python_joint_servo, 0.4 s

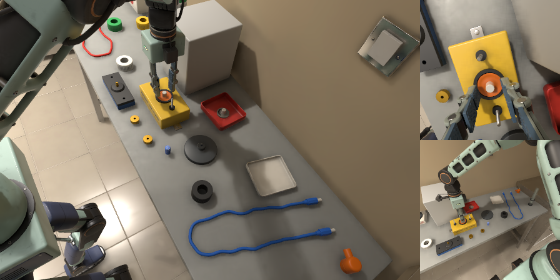R joints 10 42 46 100 -37 55 -36, 496 197 93, 0 -1 -100, 100 -5 0, 36. Torso joints 375. Base. Camera 219 -313 675, 41 40 -82, 82 -56 14
arm.servo_j([0.181, 0.729, 0.811, 1.738, -0.640, 0.958, -0.637])
arm.gripper.move(0.036)
torso.move(0.375)
base.move(0.000, 0.000, 0.000)

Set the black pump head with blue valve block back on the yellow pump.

arm.servo_j([0.139, 0.632, 0.896, 1.753, -0.574, 1.038, -0.557])
arm.gripper.move(0.076)
